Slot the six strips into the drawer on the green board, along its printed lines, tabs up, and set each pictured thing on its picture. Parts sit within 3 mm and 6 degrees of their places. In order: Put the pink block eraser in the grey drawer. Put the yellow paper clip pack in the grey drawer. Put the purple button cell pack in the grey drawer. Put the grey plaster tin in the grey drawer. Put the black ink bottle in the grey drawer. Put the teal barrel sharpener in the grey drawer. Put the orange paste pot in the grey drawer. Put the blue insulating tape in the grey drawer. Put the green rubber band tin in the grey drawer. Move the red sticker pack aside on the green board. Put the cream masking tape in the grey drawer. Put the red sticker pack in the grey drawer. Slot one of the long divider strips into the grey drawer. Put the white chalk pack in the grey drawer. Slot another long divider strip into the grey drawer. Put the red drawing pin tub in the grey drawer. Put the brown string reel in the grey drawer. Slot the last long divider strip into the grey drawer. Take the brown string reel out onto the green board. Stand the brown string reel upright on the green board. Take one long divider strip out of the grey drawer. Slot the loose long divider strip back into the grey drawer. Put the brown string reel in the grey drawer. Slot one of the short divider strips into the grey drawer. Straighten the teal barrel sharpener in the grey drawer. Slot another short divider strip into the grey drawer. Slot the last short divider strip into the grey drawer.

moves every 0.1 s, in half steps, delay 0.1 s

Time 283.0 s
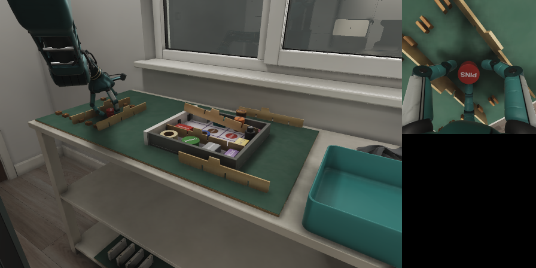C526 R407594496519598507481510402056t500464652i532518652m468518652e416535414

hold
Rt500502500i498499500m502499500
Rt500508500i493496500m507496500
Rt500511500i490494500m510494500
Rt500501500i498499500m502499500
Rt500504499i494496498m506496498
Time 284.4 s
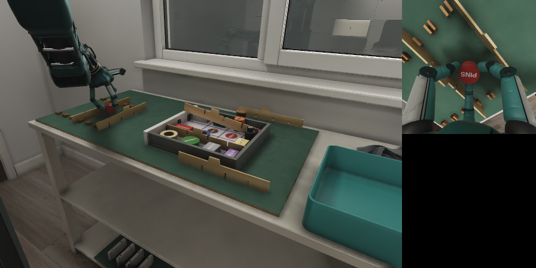C526 R407585496518598507479510403038t500472652i524514652m476514652e416535413

R520438509506542529500
R526468512508558539500
R533486515509566545500
R535492519509568545500
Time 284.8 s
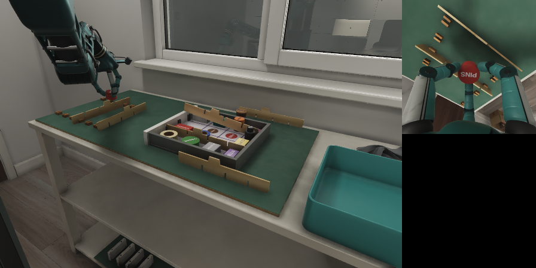C526 R411574498494599510443505418038t500472652i524514652m476514652e421534416

R537492521510568543500
R542490522510568541500
R546488523508568541500
R550488525508568541500
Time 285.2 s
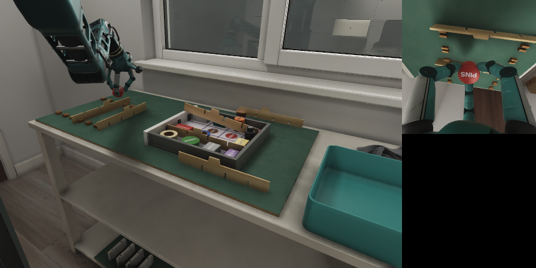C526 R417573503475594523415489449038t500472652i524514652m476514652e429534418

R554488524510568539500
R560490523510570539500
R566494520508570539500
R571496518508570539500
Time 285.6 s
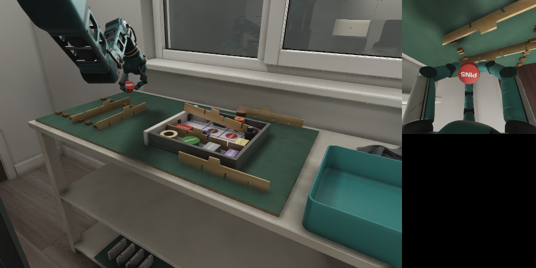C526 R429570508465583544407465493038t500472652i524514652m476514652e436534418

R577496515508570539500
R581496512508570539500
R586494507508570537500
R589492503506570538500
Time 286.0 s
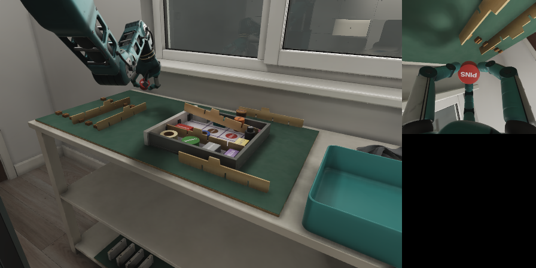C526 R445569512471571565427440533038t500472652i524514652m476514652e445536417

R590490497506570538500
R594492492506570538500
R595492486506570538500
R596494481506570538500
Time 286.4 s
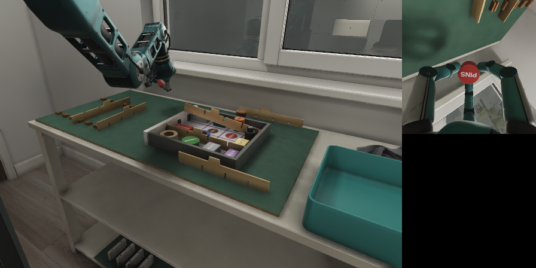C526 R464567512490562578469424557038t500472652i524514652m476514652e453536415

R595496476504572538500
R597500469504572540500
R594502464504570540500
R593506458504570538500
